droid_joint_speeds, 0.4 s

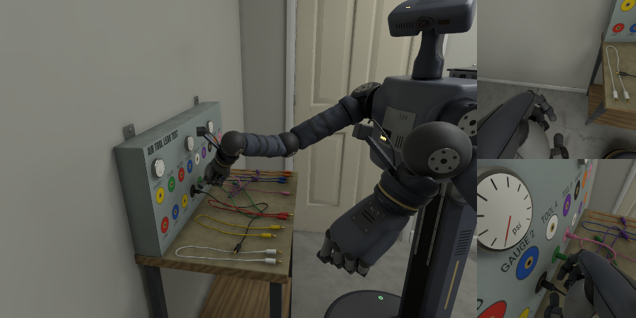R joints 62 7 -50 69 7 -112 150, 692 -142 951, 60 5 -80, -24 -94 -24, 11, tips 18 28 106, 17 66 108, 6 44 75, -10 40 67, -21 39 59. L joints 27 69 -3 113 82 -95 46, 452 361 1040, -22 -39 -89, -94 -17 31, 11, tips 17 -28 106, 18 -65 108, 7 -43 75, -10 -40 66, -22 -39 60. Torso joints 682. Base. Camera 683 734 1369, -13 -93 -35, -99 15 -5

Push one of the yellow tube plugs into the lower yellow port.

[-0.18, 0.46, -0.08, 0.92, 0.36, 0.27, -0.85, 0.88, 0.000, 0.000, 0.000, 0.000, 0.000, 0.000, 0.000, 0.000, 0.000, 0.000, 0.000, 0.000, 0.000, 0.000, 0.000, 0.01, 0.00, 0.00, 0.00, 0.00, 0.00, 0.00, 0.88, 0.000, 0.000, 0.000, 0.000, 0.000, 0.000, 0.000, 0.000, 0.000, 0.000, 0.000, 0.000, 0.000, 0.000, 0.000, -0.001, 0.000, 0.000, 0.000]
